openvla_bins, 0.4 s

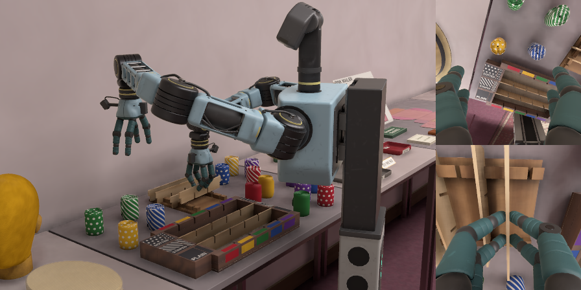R -59 137 2013, 1 97 25, 78 15 -61, 0, tips 19 -9 131, 19 7 131, -19 8 131, -19 -9 131. L -240 -1 1665, 2 97 25, 33 -25 91, 112, tips 19 66 131, 19 -66 131, -19 -66 131, -19 66 131. Base. Camera 1536, -2 -97 -25

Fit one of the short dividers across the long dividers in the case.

176 130 66 131 10 97 0 128 134 125 128 120 122 128 120 123 128 136 123 128 128 128 128 128 128 255 128 128 128 128 128 128 128 128 128 128 128 128 128 128 128
